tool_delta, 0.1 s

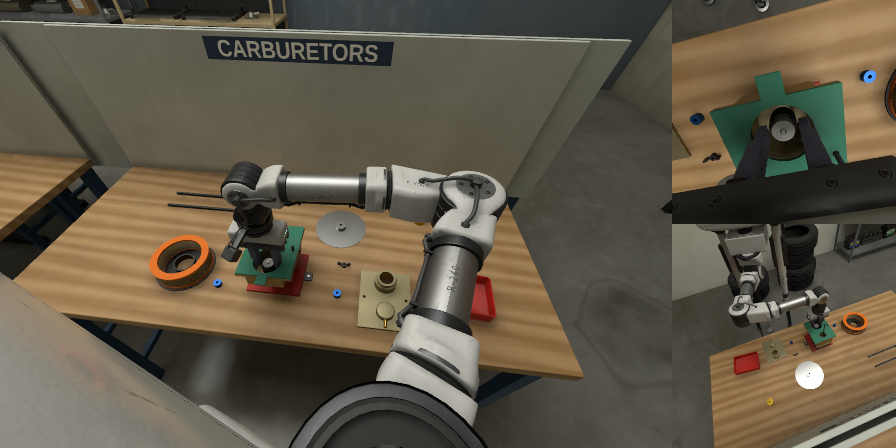R -159 528 376, -1 100 0, -99 -1 12, 34. Base. Head 26 47. Camera 640, 0 73 68, 100 0 0

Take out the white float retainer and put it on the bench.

R500500502500500500499 B500500500 E501500
